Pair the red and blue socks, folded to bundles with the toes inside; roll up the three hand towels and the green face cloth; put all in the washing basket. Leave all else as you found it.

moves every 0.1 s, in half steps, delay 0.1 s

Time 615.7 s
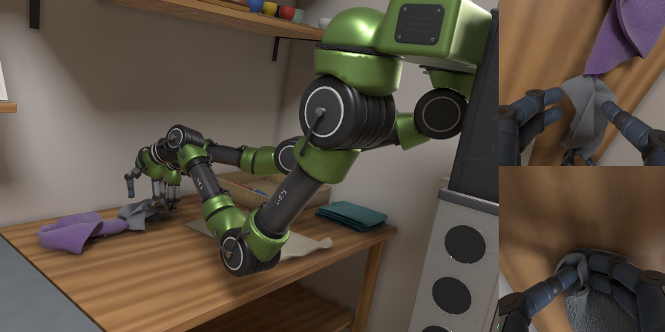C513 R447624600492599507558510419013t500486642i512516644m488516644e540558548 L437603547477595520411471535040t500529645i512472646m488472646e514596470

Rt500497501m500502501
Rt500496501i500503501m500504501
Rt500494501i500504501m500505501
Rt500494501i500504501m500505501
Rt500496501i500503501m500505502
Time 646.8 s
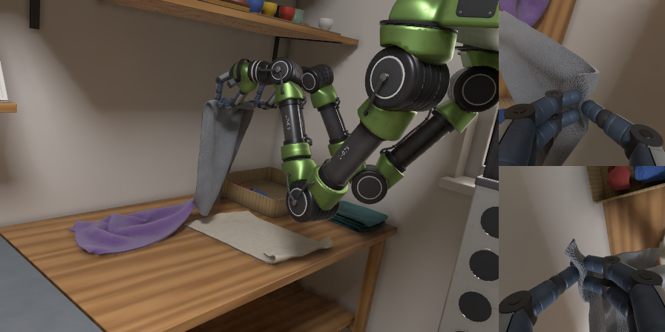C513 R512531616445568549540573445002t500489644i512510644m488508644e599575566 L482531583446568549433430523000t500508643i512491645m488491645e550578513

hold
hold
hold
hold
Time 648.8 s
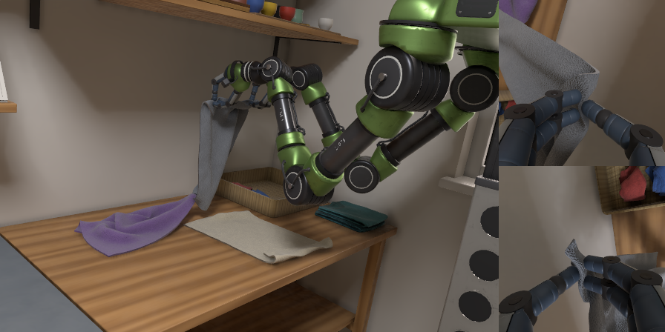C513 R507534636448571547543570443002t500489644i512510644m488508644e597571576 L477534603448571547431432527000t500508643i512491645m488491645e548571523

R473526478498500496500 L473526478
R478524472497500498500 L478524472497500498500
R482524469497500498500i500487495 L482524469
R484524469497500498500 L484526469497500498500
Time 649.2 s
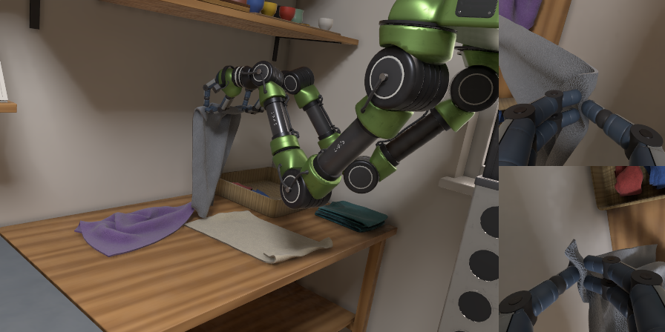C513 R502538633449573546544568442002t500490644i512510645m488508644e595571574 L473538600449573546430434528000t500508643i512491645m488491645e546572520

R489526469 L489526469
R498526470498500496500 L498524470497500498500
R511524471 L509524470
R521524471498500496500t500517492 L521524471497502498500
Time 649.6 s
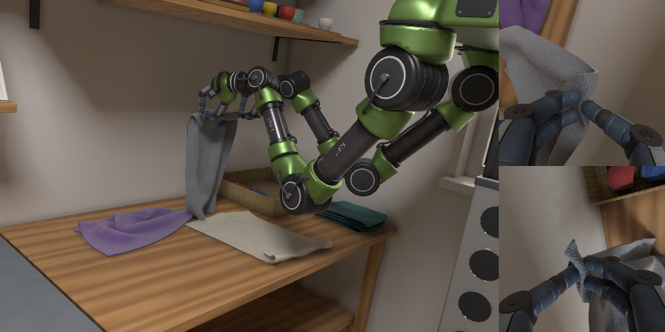C513 R500544627451575545546566440002t500489644i512510645m488508644e596572572 L470544594450574545429435529000t500508643i512491645m488491645e546575516

R527526472498498496500 L527524472497502498500
R530526472m500490496 L530526472497502498500
R530528472498498496500 L530528472497500498500
R531532470499498494500 L531532470495500497500
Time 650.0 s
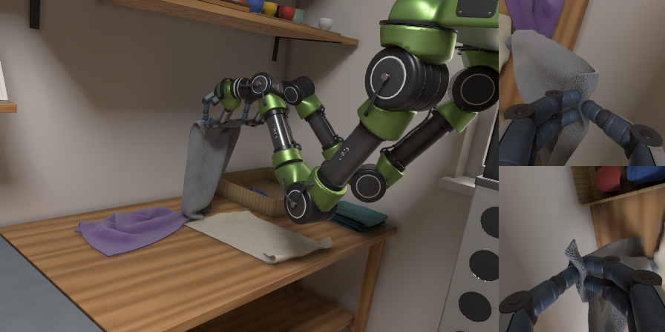C513 R504548622452576544547565440002t500490644i512510645m488508644e600575569 L475548590452576544429437531000t500508643i512491645m488491645e549578511

R534536469497498493500 L534536469493502496500
R537538469497498493500 L535540468493502496500i500513494
R537540469495500492500 L537540469494502494500
R538542467495500492500 L538542467494502494500
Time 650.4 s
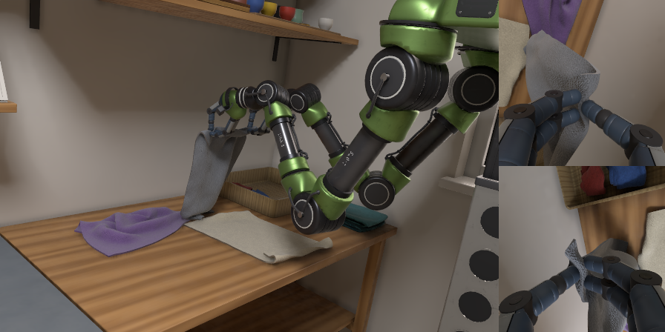C513 R510555617454578542550562440002t500490644i512510645m488508644e605579566 L480555584454578542428440534000t500508643i512491645m488491645e553582506

R535540470494500494500 L535540470494502494500
R526528478 L526528478
hold
R505504496
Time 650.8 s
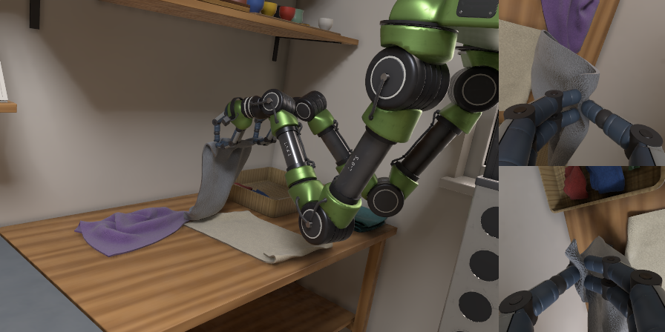C513 R515561612456581540552559438002t500490644i512510645m488508644e611583563 L485561580457581540426443536000t500508643i512491645m488491645e558586500

hold
R503500499
hold
hold
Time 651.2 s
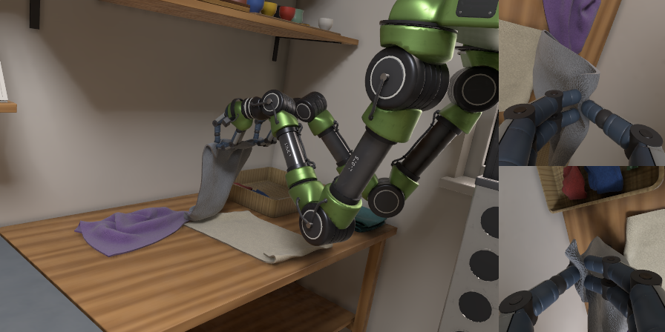C513 R515562612457581539552558438002t500490644i512510645m488508644e612583563 L485562580457581540426443536000t500508643i512491645m488491645e558586499

hold
L503498499
hold
R503498499
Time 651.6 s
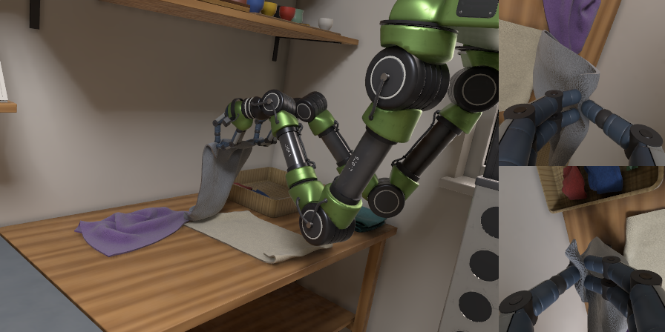C513 R515562612456581539552558438002t500490644i512510645m488508644e612583563 L485562580457581540426443536000t500508643i512491645m488491645e558586499

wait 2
R517518487498498496500 L516516486497500498500
R532538475495498492500 L531536474492500495500
R541552465493498488500 L541550465489502491500
R544552461490498489500 L545554462489502491500
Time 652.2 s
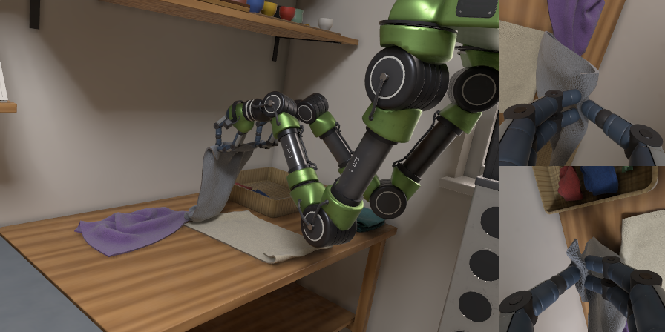C513 R517565611458582538554556438002t500490644i512511645m488508644e614584562 L487564578458582538425445537000t500508643i512491645m488491645e559587498

R544554461490498489500 L545556460489502491500
R544556461490498489500 L544556461489502491500
R545556462491500487500 L542556463488502490500
R545556462490500486500 L542554463489502488500
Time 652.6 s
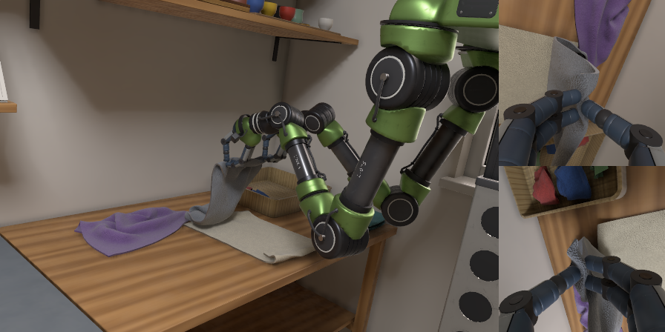C513 R524573605462586534558550436002t500490644i512511645m488508644e622588559 L494573572462586534423450541000t500508643i512491645m488491645e565590490

R544556464490498486500i500486494 L544556461489502488500
R544556461489498488500 L544556461489502488500
R544556461489498488500 L544556461488502490500
R545558460489500488500 L545558460488502490500m500513494
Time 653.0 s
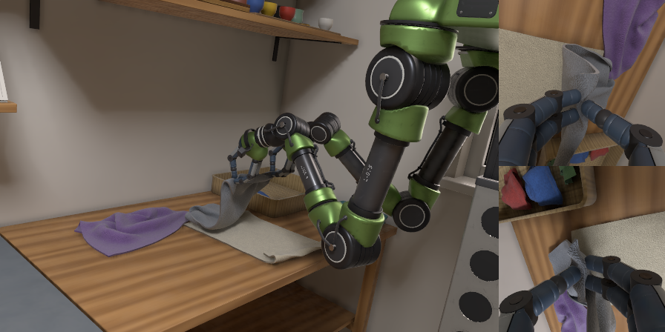C513 R532584598470591528562541433002t500490644i512511645m488508644e630590557 L502584565469591528421460546000t500508643i512491645m488491645e570592482

R546558461490500486500 L545560460489502488500i500514494
R546560461490498486500m500489495 L545560460487502487500
R544558461490498486500 L545560460487502487500
R545560460487498487500 L545558460487502487500
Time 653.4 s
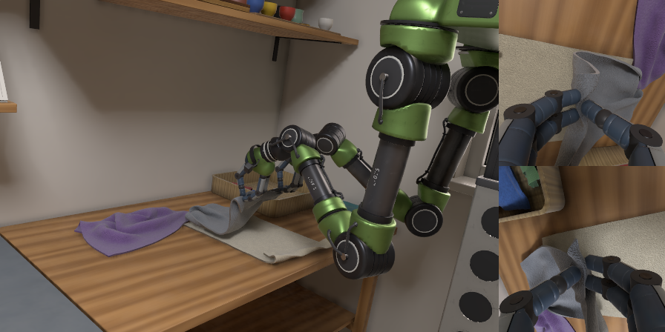C513 R539593591475594522564533431002t500490644i512511646m488508644e638592555 L509593559475594522419467549000t500508643i512490645m488491645e575592474

R545560460487500487500 L545558460489502488500
R546560461487500487500 L545558460489502488500
R546560461490498486500 L545560460489502488500
R544556461490498486500 L544558461489502488500
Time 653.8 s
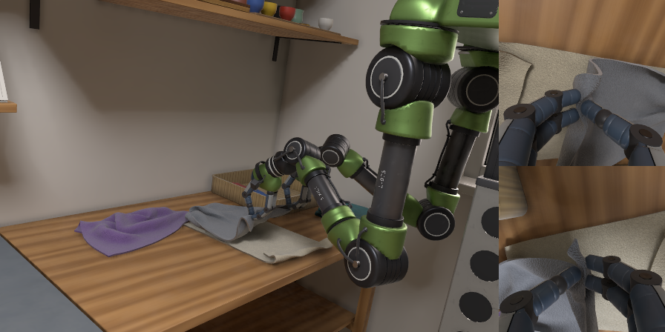C513 R547604584483597515567523430002t500491644i512511646m488508644e646592553 L517604552482597515418477552000t500508643i512490646m488491645e580592466

R532538473t500516492 L532540473492502490500
R516520486496500495500
hold
hold
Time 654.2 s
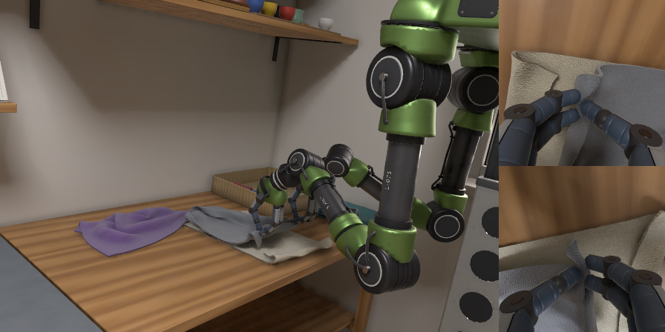C513 R553613579489599510569515429002t500491643i512511646m488509644e651593553 L524613546489599510417486554000t500507643i512490646m488491645e583592460

hold
hold
hold
R509508494495500497500 L506508494495500497500
R513516487491498492500 L508518491491500492500
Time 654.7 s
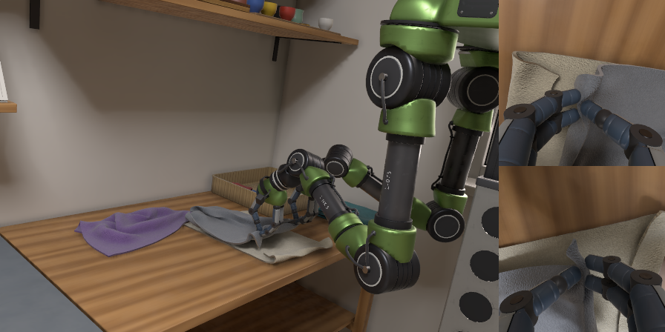C513 R553613579490599510569514429002t500491643i512511646m488509644e651593553 L524613546490599510417486554000t500507643i512490646m488491645e583592461

R517522485489498488500 L510524492489500488500
R513522487487498487500 L506522494487500487500
R505516496485498483500 L500516500486502484500
R494510506483498482500 L491510506483502482500
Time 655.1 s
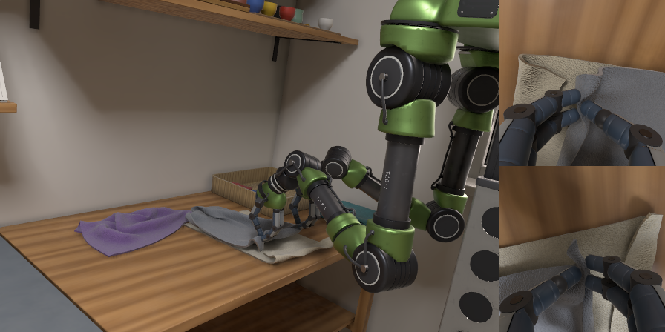C513 R556617576495600504570506429002t500491643i512512646m488509644e651593553 L525617544495600503416494555000t500507643i512490646m488491645e582592462

R485504512482498479500 L484506514482502479500
R480502516481496478500 L479504518482502479500
R478504519482496479500 L478504519484502480500
R480504520485498483500 L480504520485502483500
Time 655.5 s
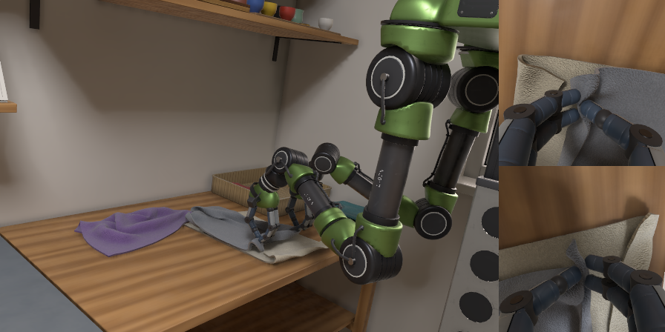C513 R554618577506600495571492430002t500491643i512512646m488509645e641592554 L523619546505600495417507555000t500507643i512490646m488491645e577593472

R480506520485498486500 L478506519486502484500
R480508520487498487500 L478506519488502485500
R478510519487498487500 L478508519488502485500
R481508519489498488500 L481508519489502488500
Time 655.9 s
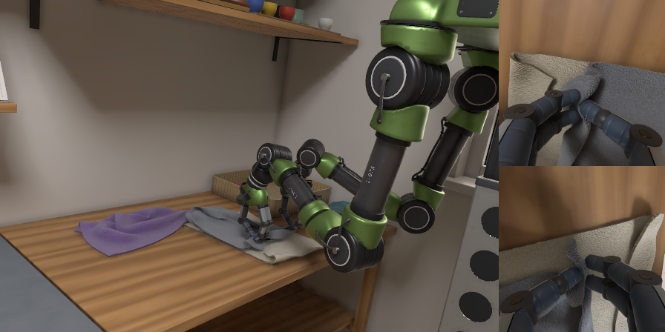C513 R550620581517597484570477433002t500491643i512512646m488509645e632590558 L519620549517597485420523555000t500507643i512490646m488491645e570592482

R487504513492500490500 L485506512491502492500
R494502506496500495500
hold
L503498499
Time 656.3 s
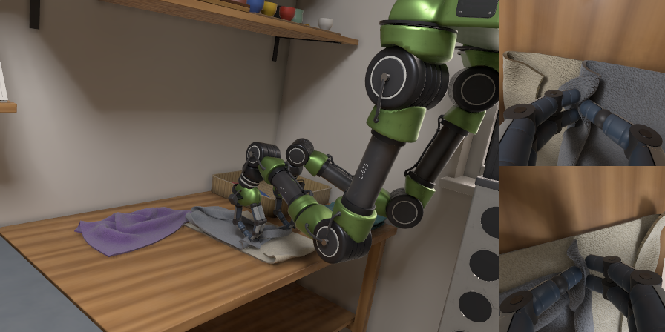C513 R547621584523595479569469435002t500492643i512512646m488509645e626589560 L516621552522595479422531554000t500507643i512490646m488491645e565590487

R503498499
hold
hold
hold
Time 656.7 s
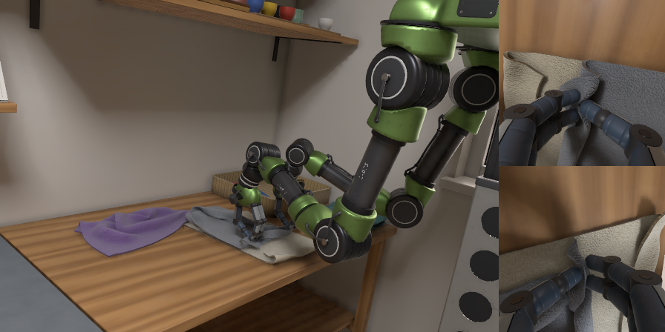C513 R547621584523595479569469435002t500492643i512512646m488509645e626589560 L516621552522595479422530555000t500507643i512490646m488491645e565590488

R500500500 L500500500
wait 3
R504498498502500504500t500513494i500486494m500489496 L504498498503500502500t500487493i500513494m500511495
R505498496506500506500t500504498i500494497m500497499 L506498494506498506500t500496498i500505497m500504498
R509498494508500510500t500493502i500503500m500506501 L507496493507498507500t500508502i500495500m500494501
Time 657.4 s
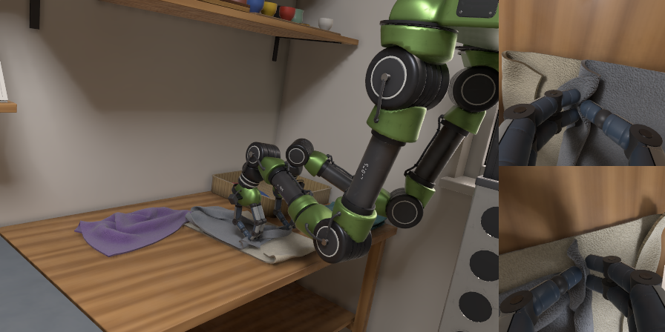C513 R547621584522595479569470435002t500491643i512512646m488510645e626589560 L516621552522595480422530555000t500507643i512490646m488491645e565590487

R509496494508500510500t500491502i500505500m500507501 L507496493507500507500t500510503i500494501m500493501
R509494494508500510500t500486502i500511500m500512501 L506494494507500507500t500516503i500488501m500488501
R506492494509498508500t500492502i500506501m500506501 L506492494509500508500t500508502i500494501m500494501
R505482496509498508500t500493501i500507501m500507501 L505482496508500510500t500508500i500493500m500493500
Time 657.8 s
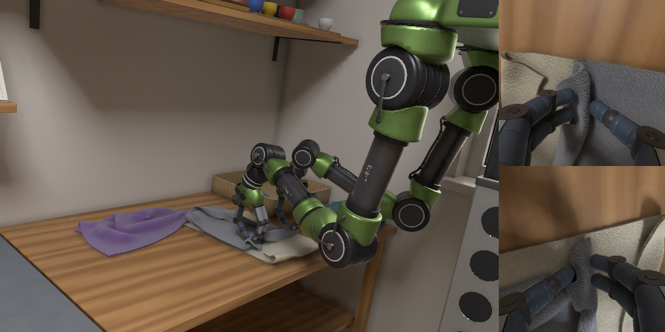C513 R548621583517597484571477433021t500480645i512519646m488518646e630590559 L517621551518597484420524555020t500519646i512482646m488482646e568591484

R505474496507500507500t500496500m500505500 L506474494508500510500t500503500
R505466496506500509500t500496500i500504500 L505466496508500510500t500504500i500495500m500495500
R505462496508500510500i500503500m500503500 L504462498507500507500t500503500i500496500m500496500
R505460496508500510500t500497500i500503500m500503500 L504460498507500507500t500504500i500496500m500496500
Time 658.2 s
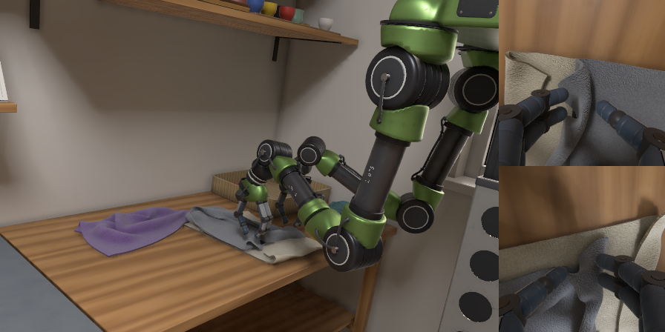C513 R549616582512599489572484433031t500475646i512524647m488524646e632590557 L518616551512599489419516556031t500524646i512477646m488477646e570592481

R504462498507500507500 L504460498507500507500
R504472498 L504472498
R501486498503500502500 L504486498502500504500
hold
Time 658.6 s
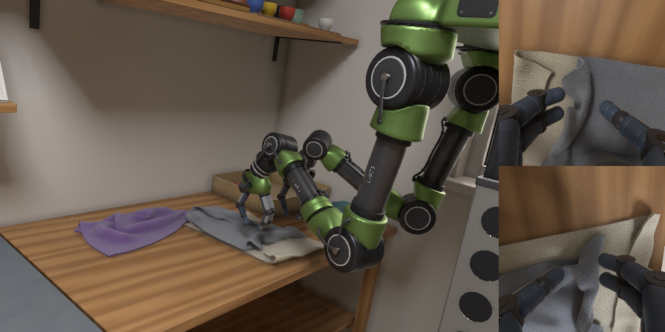C513 R549611582508599493573489432036t500473646i512526647m488526647e633591557 L518611551508599493419511557037t500528646i512474646m488473646e571592481

hold
hold
R474490519502500504500 L473490516503498502500i500499500
R443482537505502508500t500499500i500501500m500501500 L444482533507494507500t500501500m500499500
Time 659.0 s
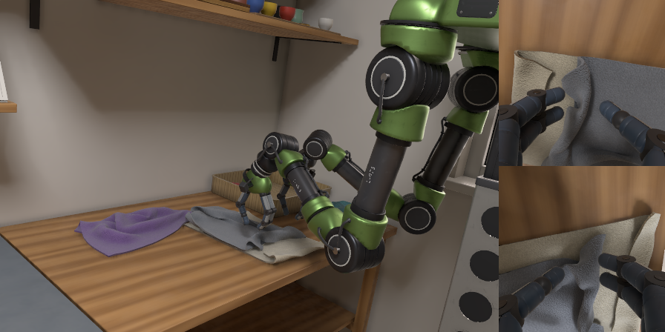C513 R549610582508599493573490432036t500472646i512526647m488526647e633591557 L518610551508599493418510557037t500528646i512474646m488473646e571592480

R422474552508502510500 L422476545508494510500i500499500
R415474555510502511500i500501500 L415474548510492511500t500502500i500498500m500498500
R415472555511502512500 L415472548510494511500
R418472554511502512500i500501500m500501500 L415472548510492514500
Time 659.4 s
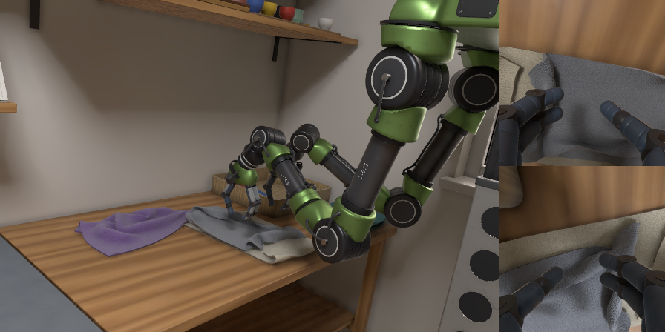C513 R535607591502600498572497431038t500472646i512527647m488527647e624588560 L504607558503600498416504554040t500529646i512472647m488472647e565590488

R419474553511502512500 L418474547510494514500m500499500
R417480552509500513500 L417478549510494514500t500501500i500499500
R418488550509502513500 L418488550510494511500
R419498548506502513500 L419496553510494511500m500499500
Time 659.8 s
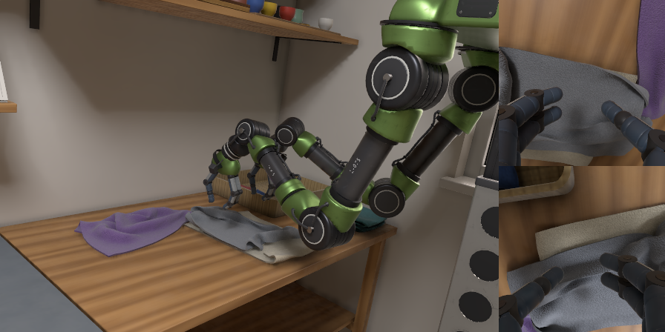C513 R520603601496600503572505431039t500472646i512527647m488528647e613584564 L489603567496600504414495551042t500530646i512471647m488471647e557587495

R422504545506504513500 L421504554508496510500
R423510543506504513500 L422508555508498510500t500501500i500499500
R423512543506502513500 L422512555509498508500
R424512542505502515500 L423514558511498509500m500499500
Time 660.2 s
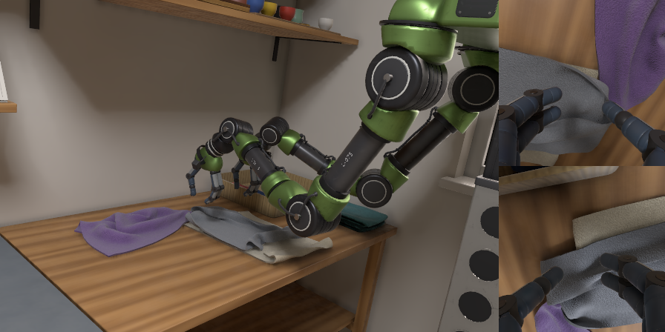C513 R506604609489599507570512429039t500472646i512527647m488528647e604578567 L475604577491599508413488548043t500531646i512470647m488470647e550583503

R424512542503502514500 L423512558510496511500
R428512539504504512500 L428512554510496511500
R450508527504502509500 L450508537
hold
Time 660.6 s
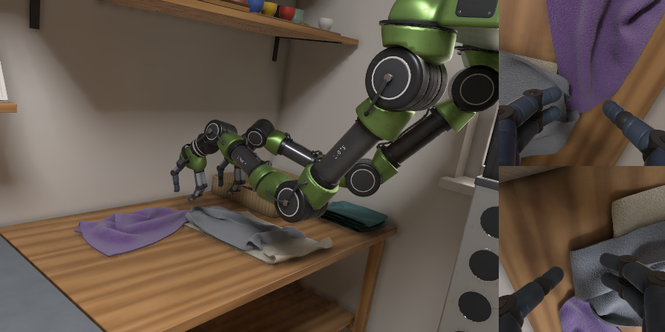C513 R493606616483598509568518429039t500472646i512527647m488528647e596572571 L462606587486598513413482546044t500531646i512470647m488470647e542577509

R495500504 L495498504
R503498499
hold
hold
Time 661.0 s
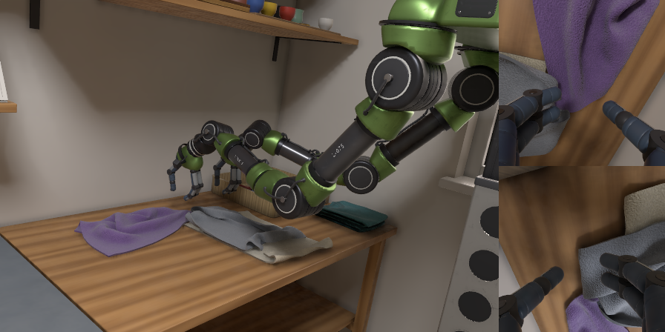C513 R491607617481598510567520429039t500472646i512527647m488528647e594571572 L460606588485598514413480545044t500531646i512470647m488470647e541576510

R496512491497498493500 L491514499498500496500t500499500i500501500m500501500
R492524483496496488500i500499500m500499500 L482526498494500494500i500501500m500501500
R489532476494496484500 L474534496491500492500t500495499i500503500m500503500
R487534475493496481500t500501500 L473534497491500492500t500497500i500503500m500503500
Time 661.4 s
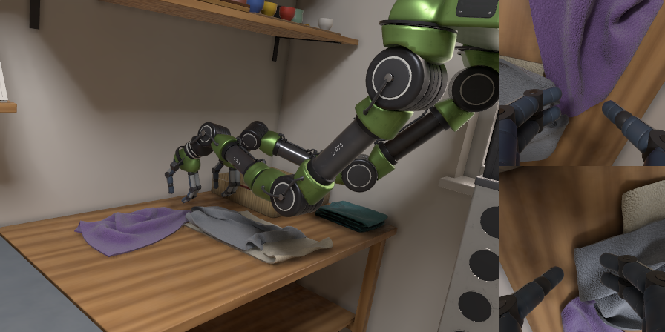C513 R490609616485599508569516429039t500472646i512527647m488528647e593569572 L458609588487598512413483546043t500531646i512471647m488470647e539575511

R490536475493494481500m500499500 L474536496492500490500t500496499
R491534477492494483500 L476534497492500490500t500492498i500507499m500507499
R495534482494496487500 L483534496493500493500t500500501i500501500m500501500
R496532488495498492500 L489530498494500494500t500502501
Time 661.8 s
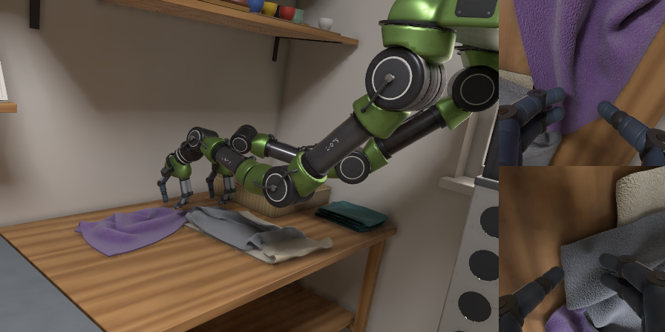C513 R488615612495600504572506431037t500472646i512527647m488527647e587564572 L453615587492599507412490547034t500525645i512474646m488474646e534570514

R500532493496500495500 L496530500
R502532497496500495500 L498528499498500496500
R501530498496500495500 L498530499495500497500
R501528498 L498526499495500497500
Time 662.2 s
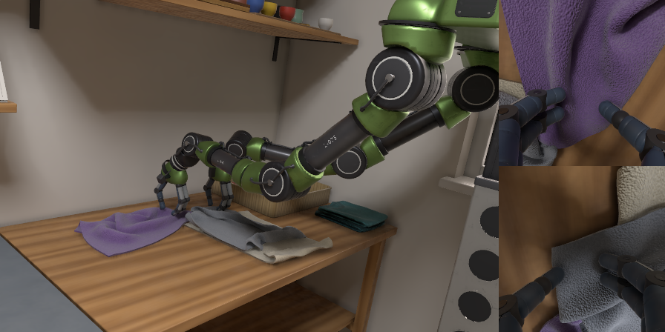C513 R487622610500600501573500431037t500472646i512527647m488526647e584561573 L452622587496600504412494547036t500527646i512474646m488474646e532568516

R503520499497500498500 L500518500
R503510499
L503500499
hold
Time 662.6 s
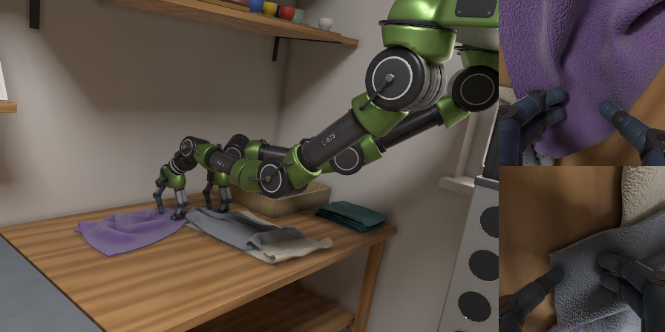C513 R487625610501600499573498431037t500473646i512527647m488527647e582558574 L451625587497600502412497547036t500527646i512474646m488474646e531566517

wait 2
Rt500499500
L503500499
R504504498 L503502499
Rt500502499i500497499m500498499 L503506499
R504506498t500506498i500495498m500496499 L503508499
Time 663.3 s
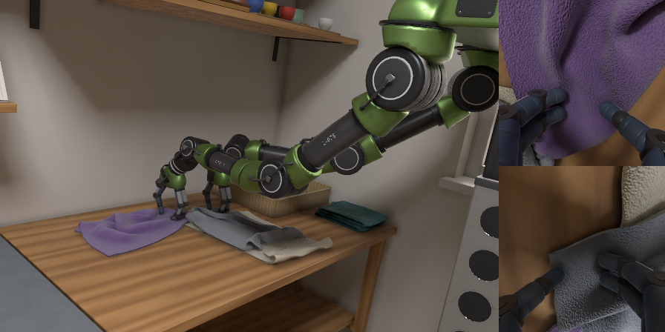C513 R487625610501600499573498431037t500473645i512527647m488526647e582558574 L451625587497600502412496547036t500527646i512474646m488474646e531566517

Rt500510498i500492498m500493499 L501508498
Rt500510497i500492498m500493498 L501508498
R503506499t500507498m500494499 Li500499500
Rt500503500i500497500m500497500
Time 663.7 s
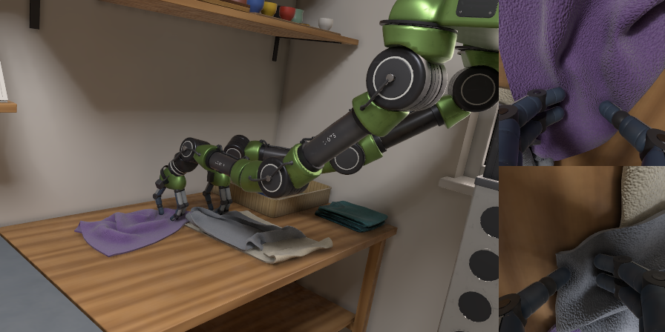C513 R487626610501600499573498431022t500481643i512520645m488521645e581558574 L451626587497600502412496547036t500527646i512474646m488474646e530566517

R503504499t500499502i500500501m500500501 L503506499t500501500
R503504499t500498502
R503506499t500497502 Li500500501
R503508499m500501501
Lm500500501
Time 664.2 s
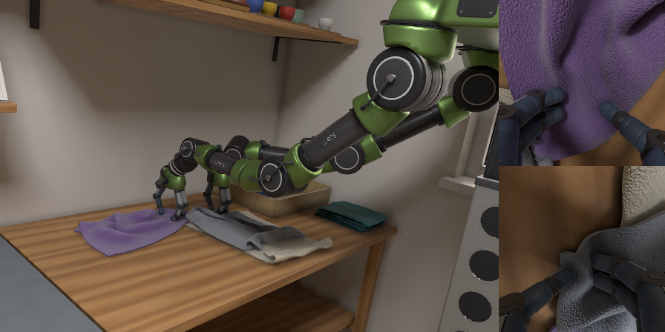C513 R487626610501600499573499431018t500484643i512518645m488519645e581558574 L451626587497600502412496547037t500527645i512474646m488474646e530565517

Rt500496502i500501501
hold
Rt500494502i500502501m500502501 L503508499
Rt500493502i500503501m500503501
Li500499500
Rt500492502i500503500
Rt500492502i500503500m500503500 L501506498m500499500
Rt500494503i500501501m500501501
R506506499t500495502i500501500
Rt500501500i500497499m500497499
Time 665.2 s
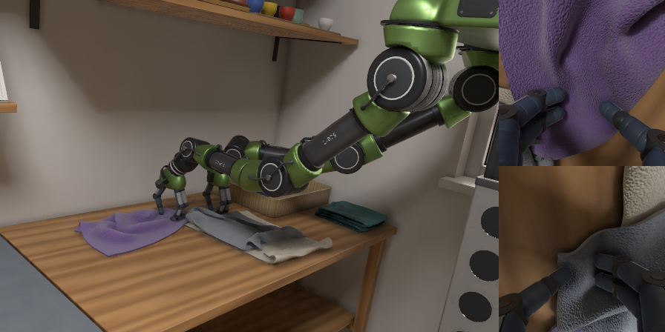C513 R487626610501600499573499431024t500480644i512522646m488521646e581558574 L451626587497600502412496547037t500528645i512474646m488474646e530565517

R506508499t500505498i500494498m500494498 L503508499
Rt500510497i500491498m500491497 Li500499501
Rt500513496i500489497m500489497
Rt500514494i500488496m500488496 L504506498m500500501
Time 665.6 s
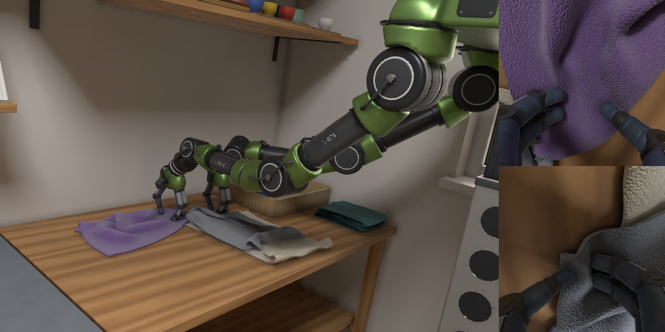C513 R487626610501600499573499431015t500484643i512517645m488516645e581558574 L451626587497600502412496547037t500527645i512473646m488473646e530565517

R503506499t500512495i500489496m500489496
R503506499t500508497i500493498m500492498
Rt500505499i500495499m500494499
R506506499t500504500i500497500m500495499 Lt500501501i500499500
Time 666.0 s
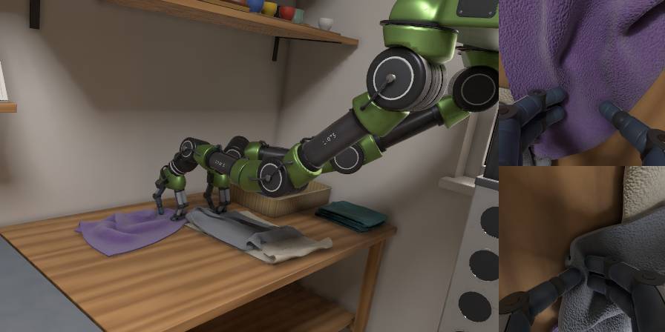C513 R487627610501600499573499431003t500491641i512511644m488512644e581558574 L451626587497600502412496547037t500527645i512474647m488474647e530565517

Rt500502500m500496499
R504508500t500505499i500495499m500494498
hold
Rt500510496i500491497m500489497 Lt500501500
Rt500512495i500489496m500488496 Lm500499500
Rt500512494i500488495m500487495
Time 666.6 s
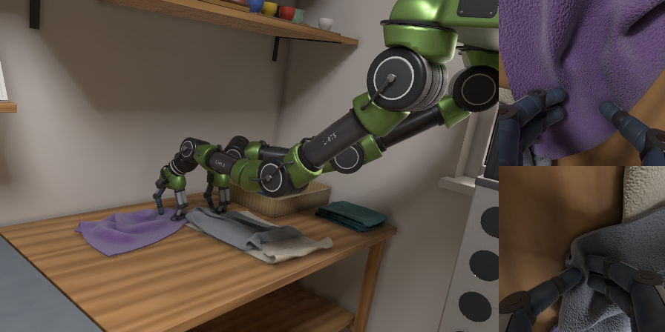C513 R487626610501600499573499431003t500491642i512511645m488512645e581557574 L451626587497600502412496547037t500528646i512474647m488474647e530565517

R506508499t500513494
L503508499i500498500
hold
hold
Li500498501
L503506499
hold
Lm500499501
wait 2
R511496502500500500500
R515484507
R520474510502500501500
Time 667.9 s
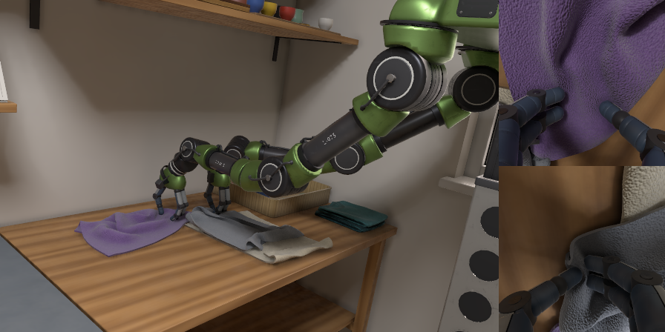C513 R487626610501600499573499431001t500492642i512510644m488511645e581558574 L451626587497600502412496547037t500528646i512473647m488473647e530565517

R517468514m500488495
R521470516503500502500 Li500499501
R525472521503500502500
R530474524503500502500m500488495
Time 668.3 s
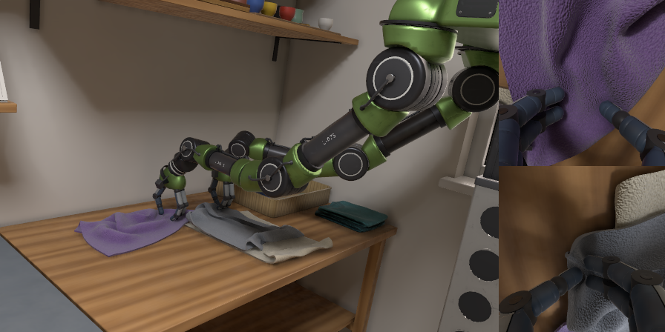C513 R490622612500600500573500431001t500492642i512510644m488510645e585562574 L451626587497600502412496547037t500528646i512473647m488473647e530565517

R532476528502500504500
R531476529502502504500 Li500499500
R532478528t500513494i500488496 Lt500501500
R532478528503502502500m500489495
